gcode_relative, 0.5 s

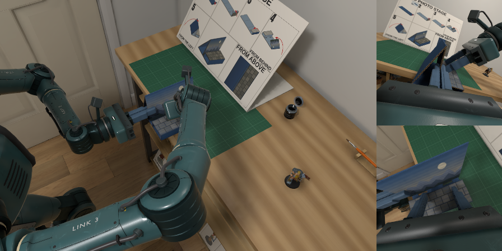R 550 29 44, 13 54 -83, 98 -22 1, 60. L 477 69 54, 100 -4 1, -4 -99 14, 2. Base. Camera 257 -481 764, 32 50 -80, 85 -53 1

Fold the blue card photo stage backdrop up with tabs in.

T2 G91 G1 X0.0 Y-5.4 Z-3.6 A3.9 B0.1 C0.0 S0.0
